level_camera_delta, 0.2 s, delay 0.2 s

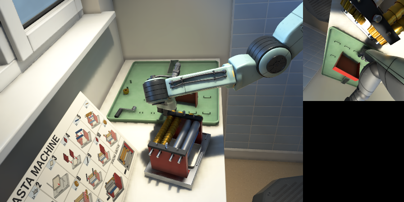R 32 585 887, 30 3 95, -16 99 2, 115, tips 19 -43 127, 27 155 126, 5 155 127, -16 155 123. Base. Camera 720, -7 59 81, 99 11 0

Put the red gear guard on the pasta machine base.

R497500504493506502500t500513510i500492508m500490509r500491509
